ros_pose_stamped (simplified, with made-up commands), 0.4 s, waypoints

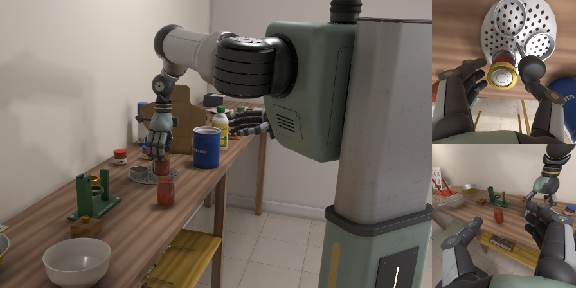R 454 -7 225, 30 93 -20, 95 -31 0, 78, tips 0 -49 145, 23 47 146, 0 47 146, -23 47 146. L 677 145 91, -5 3 -100, 67 -74 -5, 65, tips 0 40 144, 23 -39 146, 0 -43 146, -23 -39 146. Base. Camera -691 735 590, 83 -48 -29, -49 -87 4
right_pose: {position: {x: 0.4542, y: -0.0066, z: 0.2252}, orientation: {x: -0.626, y: -0.457, z: -0.513, w: 0.370}}
right_gripper: {position: 0.0781}
right_thumb: {thumb_x: 0.0000, thumb_y: -0.0489, thumb_z: 0.1451}
right_index: {index_x: 0.0230, index_y: 0.0466, index_z: 0.1464}
right_middle: {middle_x: 0.0000, middle_y: 0.0469, middle_z: 0.1464}
right_ring: {ring_x: -0.0230, ring_y: 0.0469, ring_z: 0.1463}
left_pose: {position: {x: 0.6775, y: 0.1449, z: 0.0912}, orientation: {x: -0.933, y: -0.359, z: 0.016, w: 0.021}}
left_gripper: {position: 0.0654}
left_thumb: {thumb_x: 0.0000, thumb_y: 0.0402, thumb_z: 0.1442}
left_index: {index_x: 0.0230, index_y: -0.0387, index_z: 0.1462}
left_middle: {middle_x: 0.0000, middle_y: -0.0429, middle_z: 0.1464}
left_ring: {ring_x: -0.0230, ring_y: -0.0387, ring_z: 0.1464}
base: {forward: 0.0000, left: 0.0000, turn_left: 0.000}

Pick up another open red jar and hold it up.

right_pose: {position: {x: 0.4541, y: -0.0065, z: 0.2252}, orientation: {x: -0.626, y: -0.457, z: -0.512, w: 0.370}}
right_gripper: {position: 0.0793}
right_thumb: {thumb_x: 0.0000, thumb_y: -0.0492, thumb_z: 0.1450}
right_index: {index_x: 0.0230, index_y: 0.0470, index_z: 0.1464}
right_middle: {middle_x: 0.0000, middle_y: 0.0473, middle_z: 0.1464}
right_ring: {ring_x: -0.0230, ring_y: 0.0472, ring_z: 0.1462}
left_pose: {position: {x: 0.6704, y: 0.1485, z: 0.1409}, orientation: {x: -0.933, y: -0.359, z: 0.016, w: 0.021}}
left_gripper: {position: 0.0616}
left_thumb: {thumb_x: 0.0000, thumb_y: 0.0405, thumb_z: 0.1443}
left_middle: {middle_x: 0.0000, middle_y: -0.0391, middle_z: 0.1464}
left_ring: {ring_x: -0.0230, ring_y: -0.0387, ring_z: 0.1465}
base: {forward: -0.0001, left: 0.0000, turn_left: 0.000}
